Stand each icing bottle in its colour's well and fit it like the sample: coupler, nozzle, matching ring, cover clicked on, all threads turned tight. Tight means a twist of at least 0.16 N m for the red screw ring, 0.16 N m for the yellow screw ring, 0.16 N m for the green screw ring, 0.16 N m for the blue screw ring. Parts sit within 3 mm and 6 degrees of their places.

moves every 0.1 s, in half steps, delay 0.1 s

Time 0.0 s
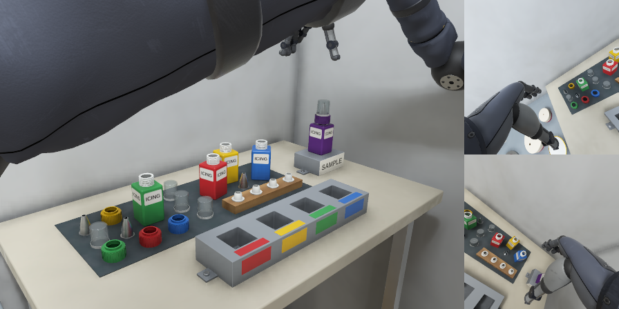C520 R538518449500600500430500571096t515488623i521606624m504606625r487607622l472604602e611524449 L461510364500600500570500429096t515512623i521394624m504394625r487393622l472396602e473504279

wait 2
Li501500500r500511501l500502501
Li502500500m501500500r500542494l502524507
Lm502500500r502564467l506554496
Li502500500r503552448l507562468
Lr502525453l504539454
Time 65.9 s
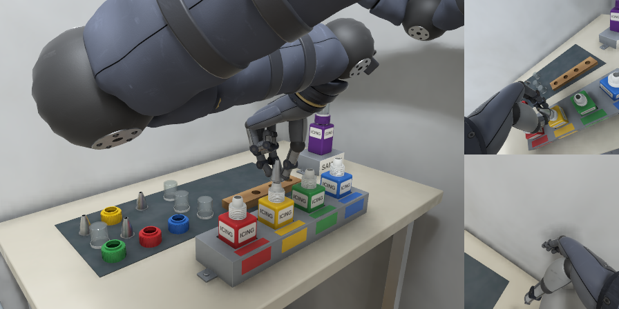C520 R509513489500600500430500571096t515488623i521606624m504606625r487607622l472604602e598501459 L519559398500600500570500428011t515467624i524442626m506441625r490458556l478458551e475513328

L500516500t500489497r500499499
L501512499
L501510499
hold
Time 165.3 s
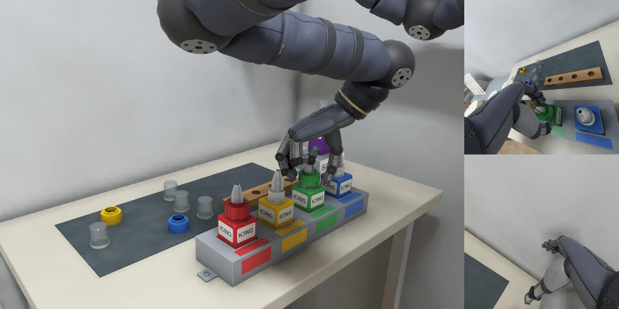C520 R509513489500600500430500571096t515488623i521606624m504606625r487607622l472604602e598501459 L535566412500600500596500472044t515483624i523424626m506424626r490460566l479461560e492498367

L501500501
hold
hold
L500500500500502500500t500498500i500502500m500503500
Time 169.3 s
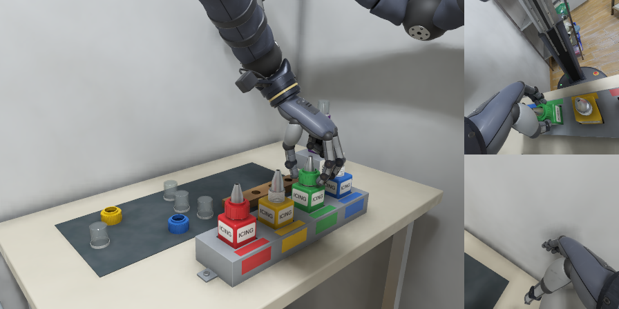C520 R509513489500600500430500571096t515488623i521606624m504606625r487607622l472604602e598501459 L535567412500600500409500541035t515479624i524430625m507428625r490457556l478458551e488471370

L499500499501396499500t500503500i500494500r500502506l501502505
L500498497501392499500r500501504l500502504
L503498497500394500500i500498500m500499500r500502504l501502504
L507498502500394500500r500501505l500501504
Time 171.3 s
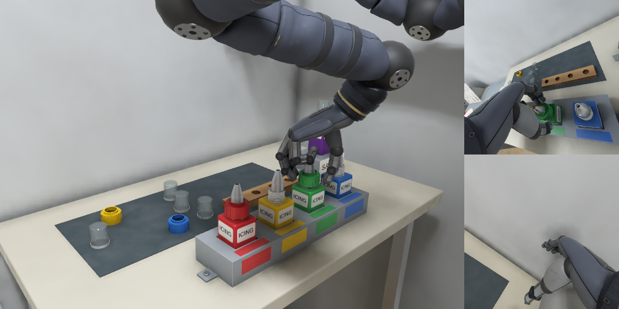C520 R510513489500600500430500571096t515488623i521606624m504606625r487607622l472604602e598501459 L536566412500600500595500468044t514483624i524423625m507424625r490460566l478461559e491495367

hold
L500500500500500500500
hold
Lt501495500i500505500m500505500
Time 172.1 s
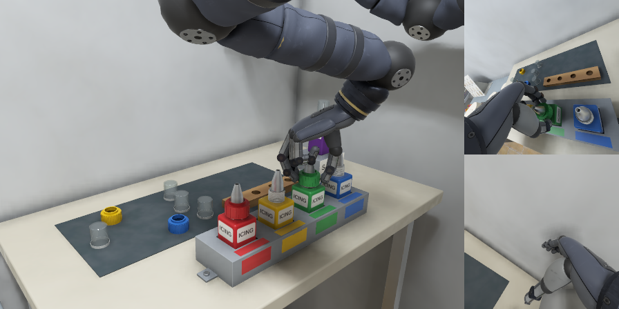C520 R509513489500600500430500571096t515488623i521606624m504606625r487607622l472604602e598501459 L535567412500600500595500469035t515478624i524428625m507428625r490460566l478461559e492496368

L500500500500504500500m500499500
L500500500500520500500t500495499i500502500m500504499
L500500500500554500500t501488497i499505499m500508498r500499498l501499498
L499500499501582499500t501487497i499506498r500500497
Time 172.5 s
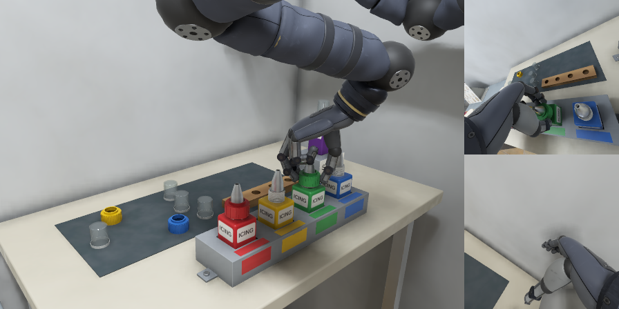C520 R509513489500600500430500571096t515488623i521606624m504606625r487607622l472604602e598501459 L536567413500600499591500458032t515477624i524430626m506429625r490460566l478461559e491495368

L500500497501596499500t501485496i499507498m500508497l501499497e440484444
L500500497500598500500t500483496i499507498m500509497r500500497e435508422
L499500499500598500500t500481495i499508498m500510497r500500497l500500498
L499500501501598499500t500479494i499510498m500511497l500500498
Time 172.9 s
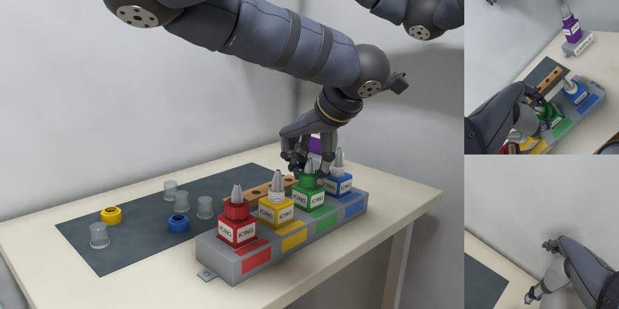C520 R509513489500600500430500571096t515488623i521606624m504606625r487607622l472604602e598501459 L535567412500600499541500409030t516476624i524431625m506430625r490460562l479460556e479491357

L499500501501598499500r500500497l500500498
L499500501500596500500l500499498e480420491
L499500501499594499500r500499497l500499498
L500500503499594499500e536382556
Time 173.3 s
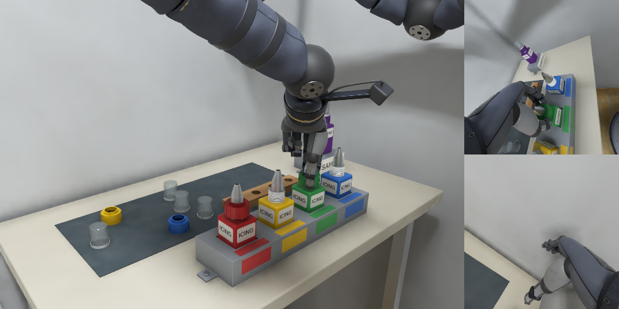C520 R509513489500600500430500571096t515488623i521606624m504606625r487607622l472604602e598501459 L535567412499600500469500405030t516476624i524432625m506431625r490460559l479459554e472478350

L500500503501594499500r500499498l500499498
L498498504501588499500e580410579
L498498504499572499500e560456556
L499500501497558500500m499511496r499499499l500500499e536488532
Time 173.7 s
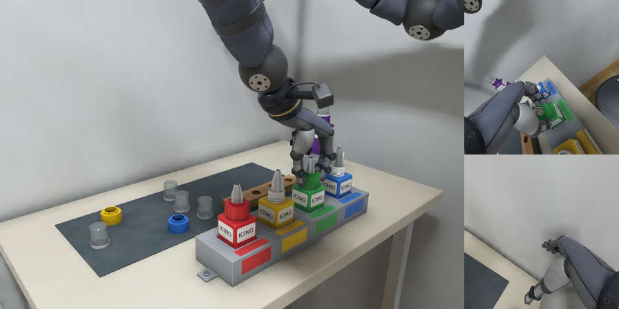C520 R509513489500600500430500571096t515488623i521606624m504606625r487607622l472604602e598501459 L535567412500600501417501445030t516476624i524432625m507430626r490459557l478458551e483456363

L497500500499550501500e516508518
L499500501500556500500e508518512
L501500501500576500500t498484496i499507498m500508497r500499499e507536513
L501500501500590500500t498486496i499506498e507558516
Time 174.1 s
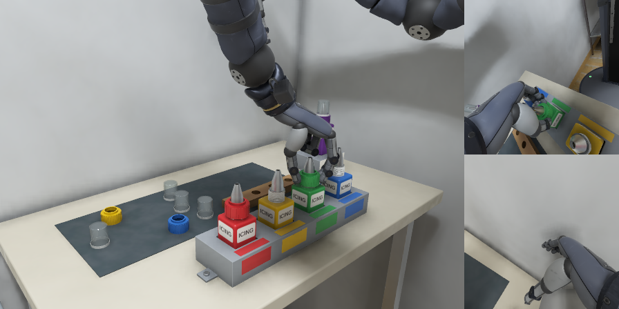C520 R509513489500600500430500571096t515488623i521606624m504606625r487607622l472604602e598501459 L535567412501600501401501486029t516476624i524432625m506431626r490458556l478458551e488456368

L500500503499596501500t498483496i499507498e508572514
L500500503499582501500t496481495i499509498m500509497e512566516
L500498503500546500500t494479494i499511497
L500498500t492480494i499512497m501510497
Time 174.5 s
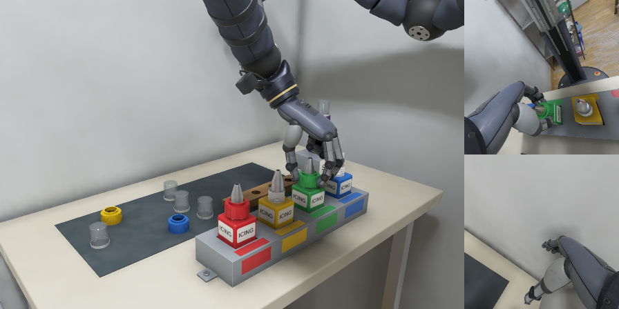C520 R509514489500600500430500571096t515488623i521606624m504606625r487607622l472604602e598501459 L535567412500600500411500546029t521474624i523430626m505431625r490457556l478458551e489469371

Lt491481494
Lt490481494
hold
hold
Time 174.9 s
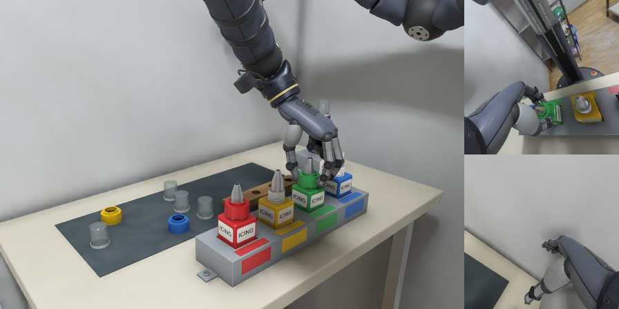C520 R509513489500600500430500571096t515488623i521606624m504606625r487607622l472604602e597501459 L535567412500600500412500547029t521474624i523430625m506431625r490457556l478458551e490470372

Lt489481494
L499498499
hold
L500498500t489481494
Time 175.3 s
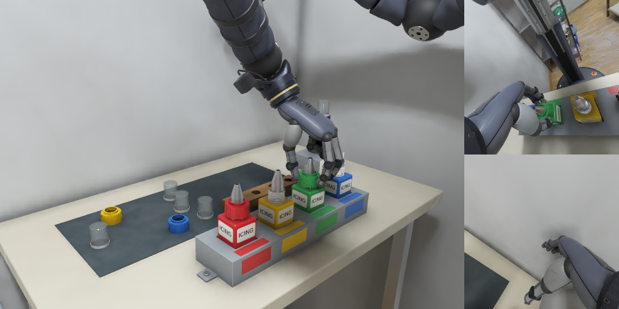C520 R509513489500600500430500571096t515488623i521606624m504606625r487607622l472604602e597501459 L535567412500600500412500547029t519474624i523430625m506431626r490457556l478458551e490470371

hold
Lt490484495i500510498m500509497
Lt495493498i500504499m500504499
Lt500501500i500499500m500499500
Lt500502500i499498500m500498500
Lt500503500i500497500m500497500
Lt499504500i500496500m500496500
hold
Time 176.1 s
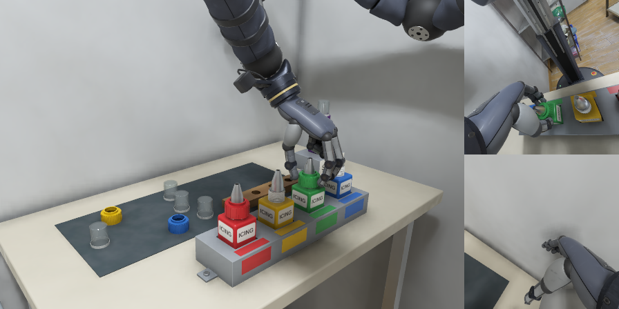C520 R509513489500600500430500571096t515488623i521606624m504606625r487607622l472604602e597501459 L535567412500600500412500548035t520477624i523427626m505428626r490457556l478458551e490470371

Lt498502500i500499500r500501502l500501501
Lt497501500r500502506l501502505
Lt497501500m501500499r500501505l500501504
Lr500502504l501502504
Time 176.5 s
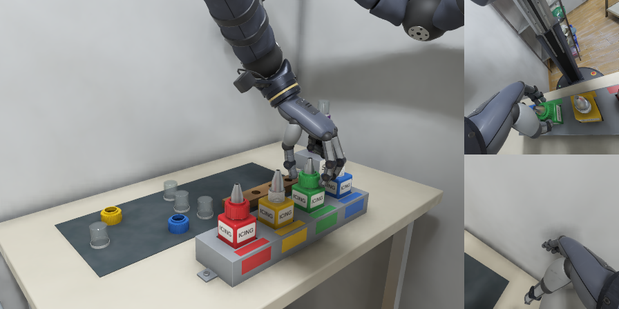C520 R509513489500600500430500571096t515488623i521606624m504606625r487607622l472604602e597501459 L535567412500600500412500548040t517480624i523425626m506425626r490459559l478460553e490470372

Lt498501500r500501505l501501505
Lt499500500l501501504
Lt499498500i500503500m500502500r500500504l500500503
Re501500499 L500500500500502500500t500495500i500506500m500505500e497506497
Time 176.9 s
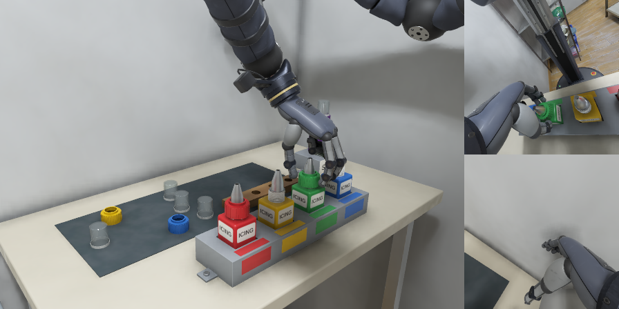C520 R509513489500600500430500571096t515488623i521606624m504606625r487607622l472604602e597501459 L535567412500600500412500548040t515481624i523425626m506425625r490460565l479461559e490470372

Le495508494
L500500500500502500500t500496500i500506500m500505500
Lt499500500i500502500m499500500
L500500500500504500500t500493499i500505499m500503499r500500499e500506500
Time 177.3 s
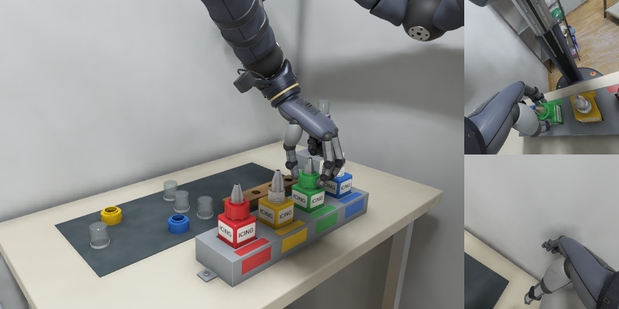C520 R509513489500600500430500571096t515488623i521606624m504606625r487607622l472604602e597501459 L535567412501600500413500549033t515478625i524430626m506430625r490460566l478461559e489472371

L499500499500510500500t501484496i499509498m500506498r500500497l501499498e499514499
L500500500500530500500t502476493i499512496m500510496e508528506
L500500500500552500500r500500497l501499497e519538512
L500500500500550500500i498514496m500510497r500500497e522538515
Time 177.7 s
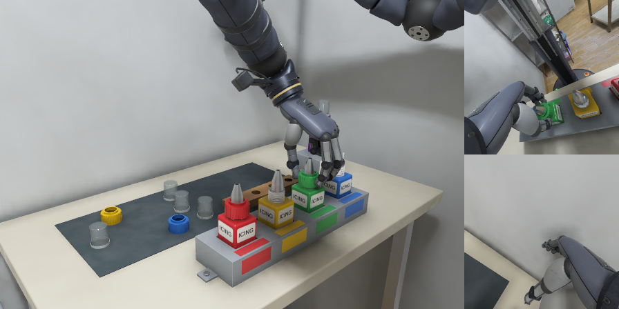C520 R509514489500600500430500571096t515488623i521606624m504606625r487607622l472604602e597501459 L535567412501600500422500563030t518475624i524430626m506431624r490460563l479460557e490475371

L499500499500536503500t497478494l500500498e515524508
L499498499500526503500t494479494r500500497l500500498
L497500497500524500500t491479494l500500498e511514506
L497500497500524500500i499515496r500499497l500499498
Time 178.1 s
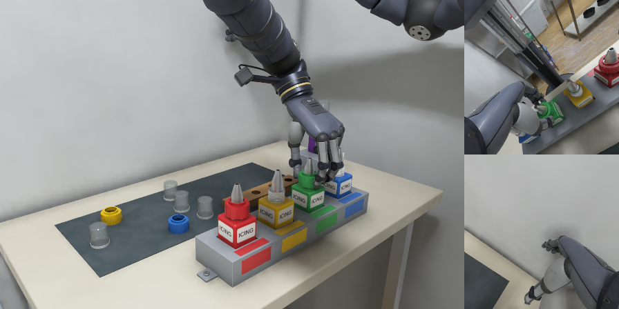C520 R510513489500600500430500571096t515488623i521606624m504606625r487607622l472604602e598501459 L536567413500600500440500580028t523474624i523430625m505433624r490460560l479460555e494480374

L499500499500498500500t488479493l500499498
hold
Lt486479493m501507497r500499498l500499498
R499500499
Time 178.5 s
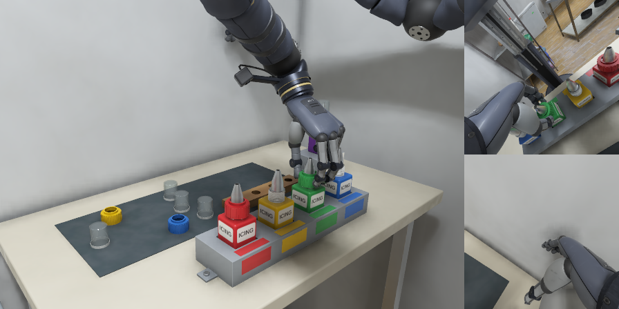C520 R509513489500600500430500571096t515488623i521606624m504606625r487607622l472604602e597501459 L536567413501600500441500581028t523474624i523430625m505433625r490459558l478459553e494482373

Lt486479493
Lt492483495i500512497m501506498r500499499
Lt495494498i500504499m501502499r499500500
L499500499500502500500t500501500i500499500m500499500r500500501
Lt500502500i499498500m500498500
Lt500503500i499497500m500497500
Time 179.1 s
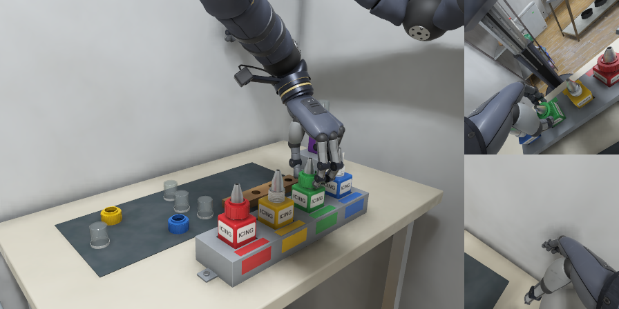C520 R509514489500600500430500571096t515488623i521606624m504606625r487607622l472604602e597501459 L536567413500600500441500580030t523475624i524429625m505432624r490459557l478458551e494482373

Lt499503500i500497500m500496500
Lt499503500
Li500499500m500498500
Lt497502500r500501502l500500502
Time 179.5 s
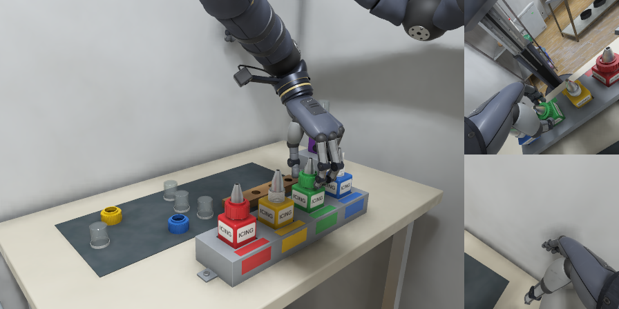C520 R509514489500600500430500571096t515488623i521606624m504606625r487607622l472604602e597501459 L535567412500600500441500581038t522479624i523425626m505428625r490458557l478458551e494482373

Lt495501501m501499501r500500504l501502505
Lt495501501m501499501r500501503l500501503
Lt496500500i501500500l501502505
Lm501499500r499500504l500501504
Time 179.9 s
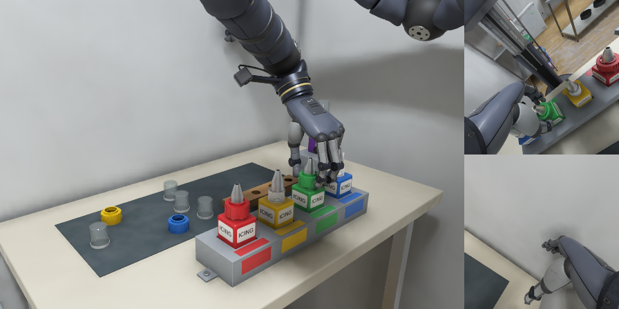C520 R509514489500600500430500571096t515488623i521606624m504606625r487607622l472604602e597501459 L535567412500600500441500581040t517481625i523425626m506426625r491459561l478460555e494482373

Lt498503500i500498500m501497500l501502503
L500498500t499504500i500496500m501495500l500500502
L500494500t499504500m500496500r500500502l500500501
L500480500e492500494
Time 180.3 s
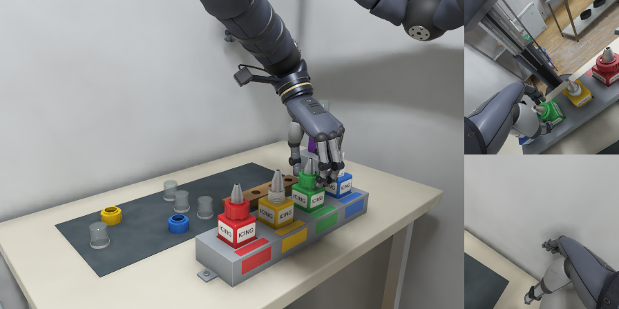C520 R509514489500600500430500571096t515488623i521606624m504606625r487607622l472604602e597501459 L535566413500600500441500581046t515483625i524423626m507423626r490459564l479461559e494482373

L497462500500498500500e482500487
L479438498500488500500r500500501e464486473
L456418500500474500500e449464460
L425430502500454500500
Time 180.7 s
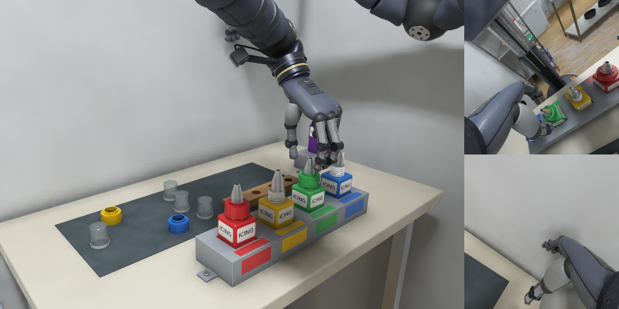C520 R509513489500600500430500571096t515488623i521606624m504606625r487607622l472604602e597501459 L532556413500600500436500577048t515485624i524422626m506422625r490459566l478461559e489480370

L398458502500438500500
L384486502499430499500
L381506502499428499500
L382520503500428500500
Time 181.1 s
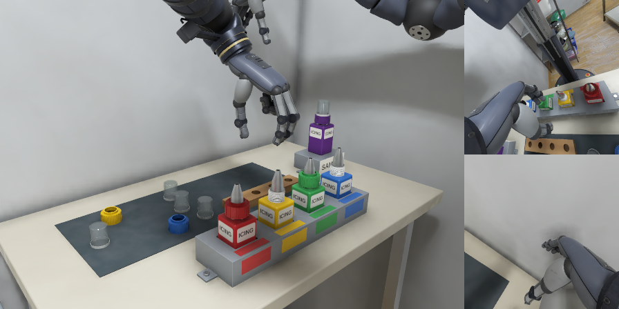C520 R509514489500600500430500571096t515488623i521606624m504606625r487607622l472604602e598501459 L510548413501600500408501540048t515485624i524422626m506422625r490459566l478461559e476475356

L385528503499428501500
L385534503499428501500
L388540504501430501500
L390544502501430501500
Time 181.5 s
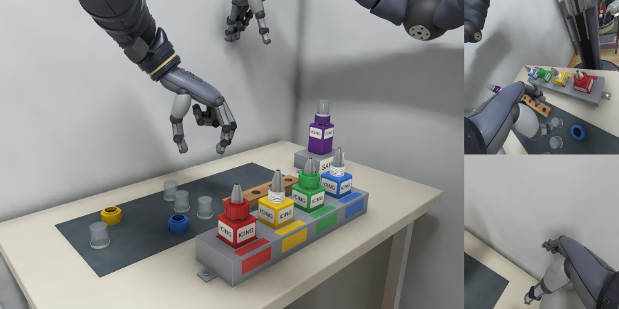C520 R509514489500600500430500571096t515488623i521606624m504606625r487607622l472604602e598501459 L485555414501600499401501486048t515485624i524422626m506422625r490459566l478461559e468479343

L391548504501428501500
L394554504501428501500
L398558502501432501500
L408560504500440503500
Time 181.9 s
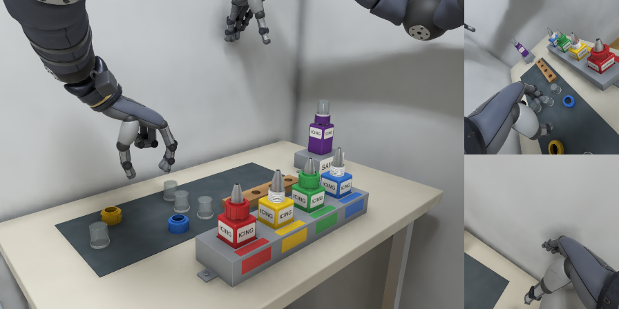C520 R509513489500600500430500571096t515488623i521606624m504606625r487607622l472604602e598501459 L461566415501600500423501437048t515485624i524422626m506422625r490459566l478461559e466485336

L421560503500450503500
L446554504501466501500
L469542505501482501500
L487526504
